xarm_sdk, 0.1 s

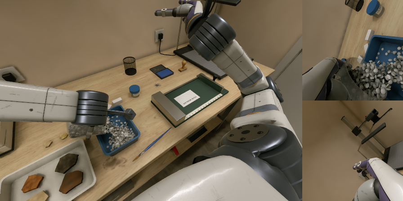R 489 -379 423, 98 19 -4, 19 -98 7, 96, tips 15 -12 123, 21 106 124, 4 106 125, -13 107 122, -28 104 102. L 458 -6 123, 17 41 -90, -93 37 0, 96, tips 15 15 122, 21 -107 124, 4 -97 126, -13 -97 122, -28 -93 107. Camera 116 -45 517, 56 -39 -73, -57 -82 0
right.set_servo_cartesian([488.6, -378.5, 422.6, 119.2, -85.7, 71.6])
right.set_gripper_position(850)
right.move_thumb(14.9, -12.0, 123.1)
right.move_index(21.1, 105.6, 124.2)
right.move_middle(3.9, 106.3, 125.3)
right.move_ring(-12.6, 106.7, 121.6)
right.move_little(-28.1, 104.4, 102.2)
left.set_servo_cartesian([458.4, -6.5, 122.7, -179.9, 26.4, -111.8])
left.set_gripper_position(850)
left.move_thumb(14.9, 15.5, 121.7)
left.move_index(20.6, -106.8, 123.8)
left.move_middle(3.5, -96.9, 126.1)
left.move_ring(-12.8, -97.1, 121.6)
left.move_little(-28.2, -93.4, 107.4)

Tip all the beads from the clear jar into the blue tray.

right.set_servo_cartesian([488.5, -378.6, 422.7, 118.7, -85.7, 72.1])
left.set_servo_cartesian([495.3, -9.1, 125.0, -179.8, 29.0, -111.8])
left.set_gripper_position(776)
left.move_thumb(15.5, -27.5, 127.3)
left.move_index(20.0, -83.0, 129.1)
left.move_middle(3.9, -81.2, 124.8)
left.move_ring(-12.5, -92.3, 122.0)
left.move_little(-28.1, -93.2, 107.5)
